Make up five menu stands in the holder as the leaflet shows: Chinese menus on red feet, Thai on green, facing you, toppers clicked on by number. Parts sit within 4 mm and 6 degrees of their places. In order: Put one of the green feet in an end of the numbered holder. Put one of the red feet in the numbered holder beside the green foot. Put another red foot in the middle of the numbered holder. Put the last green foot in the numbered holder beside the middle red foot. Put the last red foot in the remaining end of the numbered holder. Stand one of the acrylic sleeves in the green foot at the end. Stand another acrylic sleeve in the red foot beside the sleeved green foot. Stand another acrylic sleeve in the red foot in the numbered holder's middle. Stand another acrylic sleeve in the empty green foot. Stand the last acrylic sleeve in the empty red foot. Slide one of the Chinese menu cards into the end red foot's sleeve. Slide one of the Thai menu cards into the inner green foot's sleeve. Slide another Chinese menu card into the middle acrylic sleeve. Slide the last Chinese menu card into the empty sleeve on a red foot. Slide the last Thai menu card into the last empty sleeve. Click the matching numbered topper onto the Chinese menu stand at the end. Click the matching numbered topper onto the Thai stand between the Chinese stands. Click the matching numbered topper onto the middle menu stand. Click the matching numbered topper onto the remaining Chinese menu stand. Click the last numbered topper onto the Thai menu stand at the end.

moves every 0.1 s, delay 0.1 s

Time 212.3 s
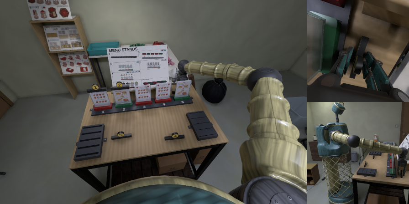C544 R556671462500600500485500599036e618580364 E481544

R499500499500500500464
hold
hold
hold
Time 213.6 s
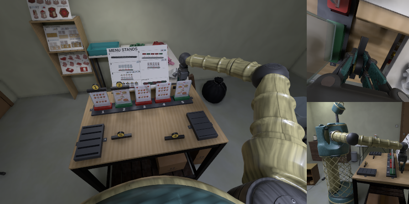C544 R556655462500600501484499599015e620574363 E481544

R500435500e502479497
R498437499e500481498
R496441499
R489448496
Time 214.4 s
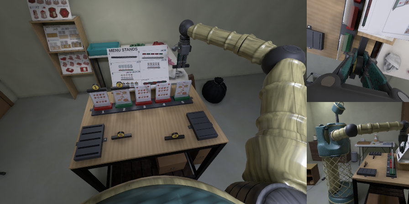C544 R550610459500600500485500599015e619556362 E481544

R443506476487500497500e461500520
R442509475486500497500e457504521
R442509474485500497500e453505521
R443509475485500497500e452506519
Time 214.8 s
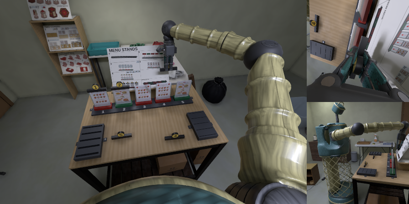C544 R524611448505598481485519597015e602555370 E481544

R444509476487500497500e453500515
R449508478491500497500e458492510
R455506480494500499500e466493507
R463507483497500500500e475501506
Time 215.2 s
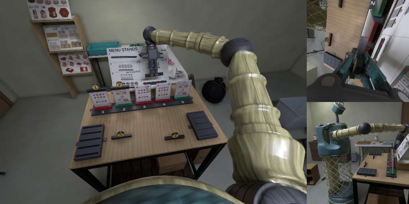C544 R500615437510592463486538591015e582555377 E481544

R470510487
R479513491
R489514495
R496512498
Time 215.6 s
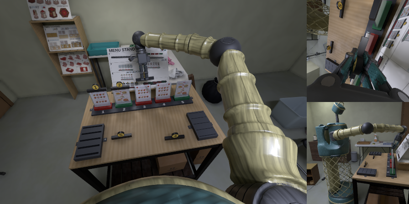C544 R486619432510591460486541590015e573556379 E481544

R500508499
R500504500
hold
hold
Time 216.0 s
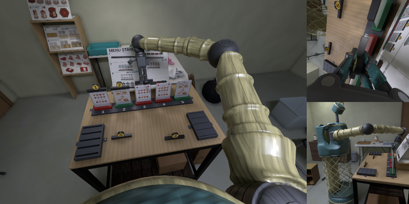C544 R485623431510591460486541590015e572558380 E481544

R500499499
hold
hold
hold
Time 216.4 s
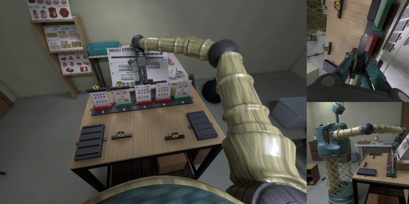C544 R485623431510591461486541590015e573558380 E481544

hold
hold
R493505498
R488511497
R490511498
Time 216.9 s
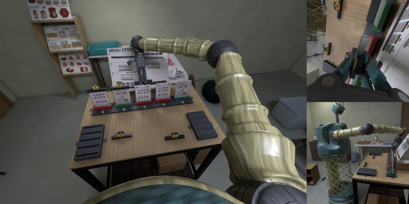C544 R483625431509591460486541590015e571558380 E481544

R496508499
R500504498
R502501498
R502500498
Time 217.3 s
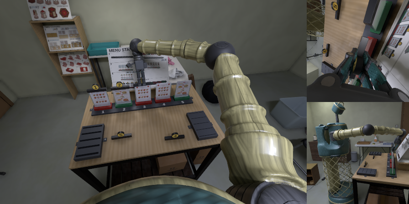C544 R482628430510591460486541590015e570560380 E481544

R502500497502500500500
R501500497511500502500
R501500496521500505500
R501500495526500507500
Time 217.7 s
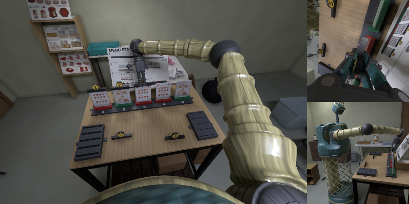C544 R482629429508595471486529594015e574558379 E481544

R500501495525500507500
R499502497515500505500
R499502499
hold
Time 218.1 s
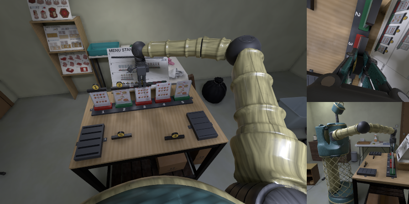C544 R482629428500600500484500599015e588553375 E481544

hold
R500503499
R500508500
R500511500
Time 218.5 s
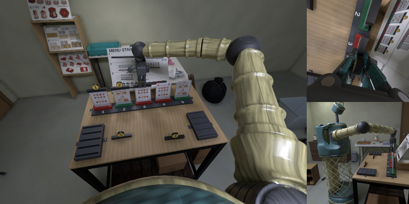C544 R482629428500600500484499599015e588553375 E481544

R500513500
R500514500
hold
hold
R500506501e500506501
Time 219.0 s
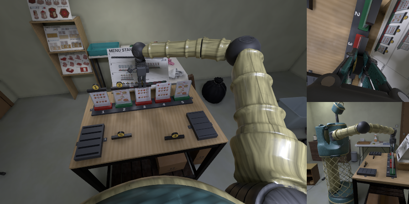C544 R482630429500600501484499599015e588553376 E481544

R500501502499500500521
R500500501
R500499500
hold
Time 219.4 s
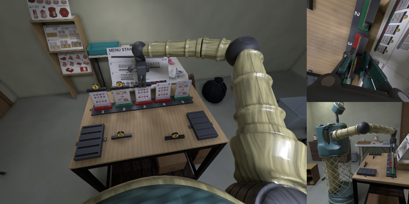C544 R482629429500600500484500599023e588554375 E481544

R499498499
R499493500
R500485500500500500503
R500473499
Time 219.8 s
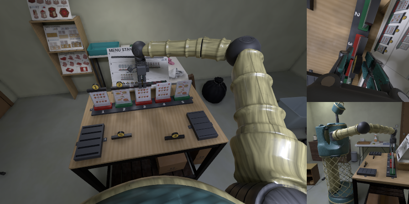C544 R482628429500600500484500599036e588553375 E481544

R500464498
R503463494
R508471487
R516485476
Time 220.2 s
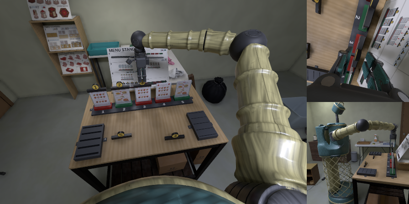C544 R483614427500600500484500599039e590547373 E481544

R524499466e531501489
R530512458500500499503e540508486
R532521453
R532526452499501500500
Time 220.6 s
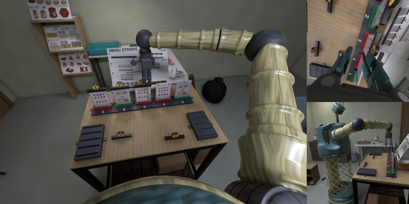C544 R493613414500600501484499599040e603546368 E481544

R532528453499502500500
R532530452
R532529453499501500503e536518480
R532529453
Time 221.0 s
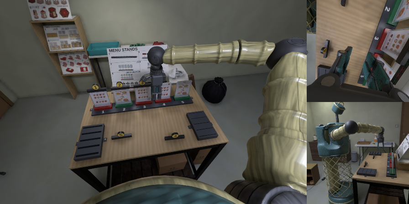C544 R507625393500600501486499599042e621551359 E481544

R532529453499501500500
R530528454
R528526457499501500500
R525524462e526518478
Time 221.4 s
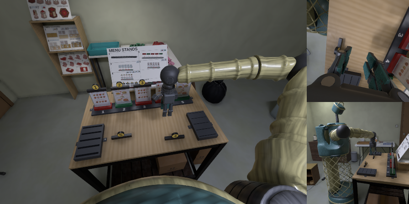C544 R521638372500600501487499599045e637559349 E481544

R522521466e522517480
R518519473e518513483
R514518479e512512487
R509516486
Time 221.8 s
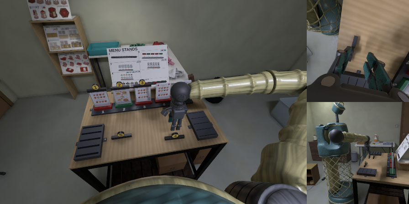C544 R531647357499600501488499599045e647566340 E481544

R504515492
R501510498
R500505500
hold
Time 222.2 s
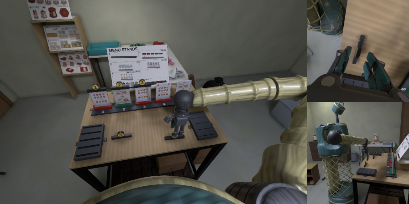C544 R534654353500600500488500599045e650569338 E481544

hold
hold
R499506500500500500497
R498513499500500500491
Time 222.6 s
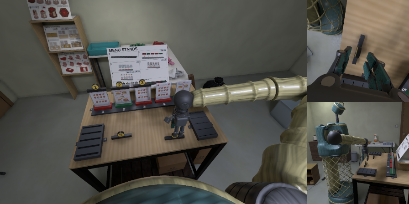C544 R534654353500600500488500599045e650569338 E481544

R498522499
R498529499
R498529499
R499523499
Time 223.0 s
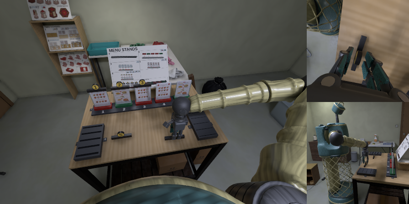C544 R533665353500600500488500599036e647571341 E481544

R500514499
R500508499
hold
hold
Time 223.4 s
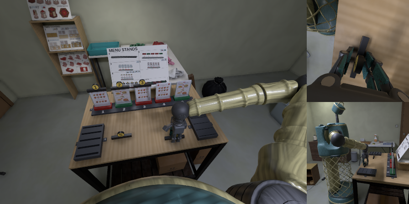C544 R533671353500600500488500599036e646573343 E481544

hold
R499500500500501500464
hold
hold
hold
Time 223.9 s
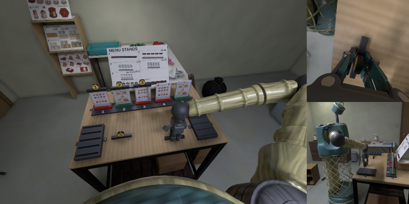C544 R533671353500600500489500599015e646573343 E481544

hold
hold
R500496499
R500489499
R499482502
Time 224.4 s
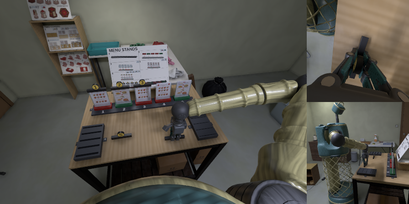C544 R533671353500600500489500599015e646573342 E481544

R499476508e503495496
R497472518499500499500
R495470532498499499500
R493470544496499499500
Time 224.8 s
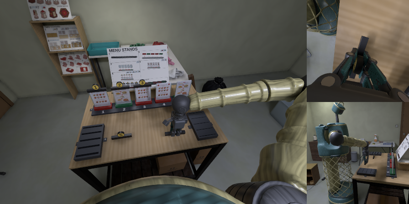C544 R533661357500600500489500599015e647570341 E481544

R493470552493499498500
R492470555491499497500e477486521
R491470555490499497500e473487523
R491471554489499497500e470486524
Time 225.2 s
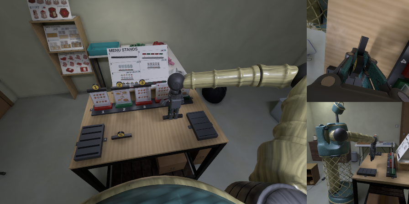C544 R530647379502599489487511599015e639564348 E481544

R492470554489499497500e466487525
R492470554489499497500e462489526
R492471553490499497500
R492472551492499497500
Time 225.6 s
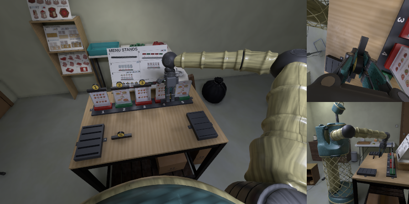C544 R527634403506596472486529595015e624558359 E481544

R493474547494499497500
R494478542496499498500
R495483536498499499500
R495489531
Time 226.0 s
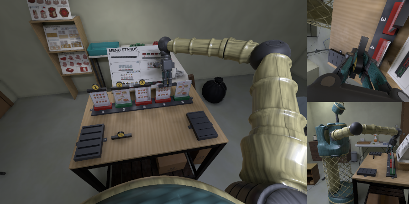C544 R524623422509592462486539591015e608554368 E481544

R496495528
R497502521
R499510511
R500512504501500499500
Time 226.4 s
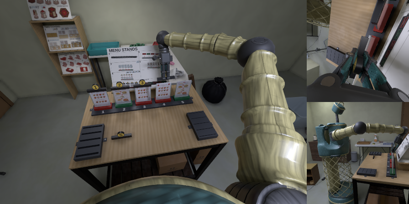C544 R522619436509591460486541590015e598553372 E481544

R500508500
R500504499
hold
hold
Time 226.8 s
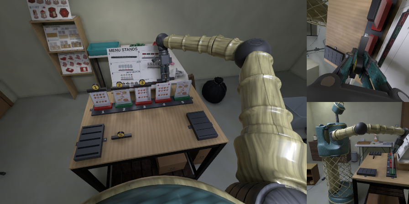C544 R522623438510591461486541590015e597555373 E481544

hold
hold
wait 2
R492505498
R486509497
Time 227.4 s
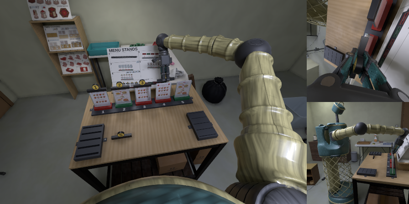C544 R522624438510591461486540590015e597555373 E481544

R489510498
R496508499
R501504499
R502501498
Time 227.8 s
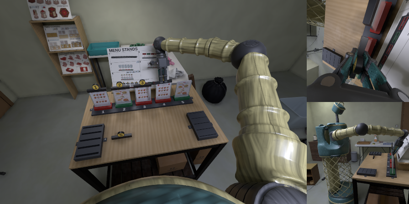C544 R518628437510591460486541590015e594556374 E481544

R501500497
R501500497502500500500
R502500497511500502500e522498491
R502500496520499505500
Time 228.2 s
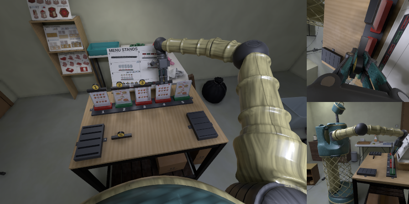C544 R519628436509593464486537592015e596556373 E481544

R502500495526499507500
R500501494525500507500
R499501496515500505500
hold
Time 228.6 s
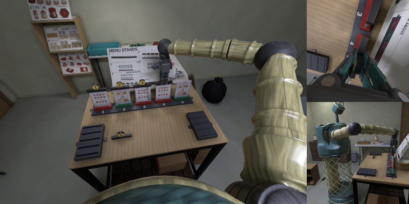C544 R519629434501600498484502599015e612554366 E481544

hold
hold
R500504499
R500508500
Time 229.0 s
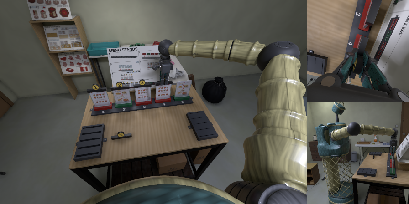C544 R519629434500600500484500599015e615554364 E481544

R500511500
R500514500
hold
hold
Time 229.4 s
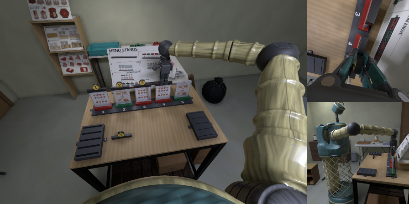C544 R519630435500600500484500599015e615555365 E481544

R500507500
R500501500500500499521
R500500500
hold
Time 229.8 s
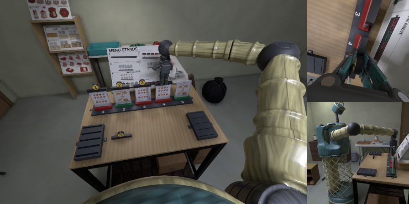C544 R519629435500600500484500599017e615554364 E481544

hold
R500498499
R500493499
R500485500500500500503
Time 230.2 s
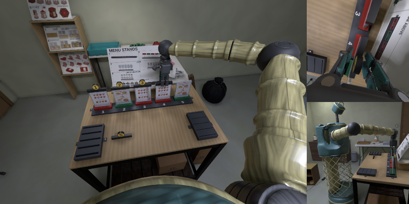C544 R520629434500600500484500599036e615554364 E481544

R499473500
R498464498e501490497
R495464494
R491472489
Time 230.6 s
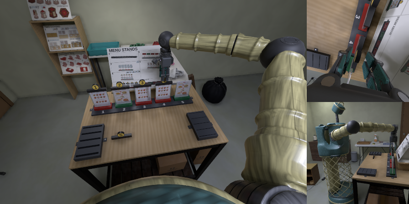C544 R519616434500600501484499599039e615550363 E481544

R483484480
R474497470
R467509461
R463516457499500500503
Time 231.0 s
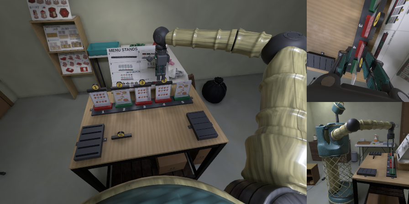C544 R510611423500600501484499599039e614546363 E481544

R463521455e485504509
R463524455500500501504
R463526455
R464525456
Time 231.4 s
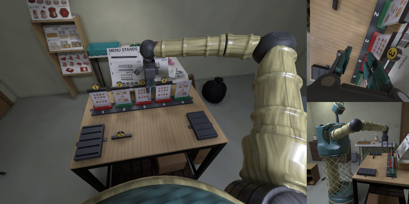C544 R496620406500600501484499599043e608547366 E481544

R463525455499500500500
R463525456e470507514
R463525456
R464525456
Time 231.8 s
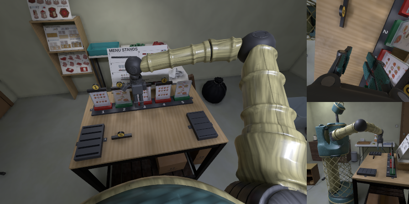C544 R478633385501600501484500599043e596548372 E481544

R465524458
R467522461
R470521464e465511510
R475519469
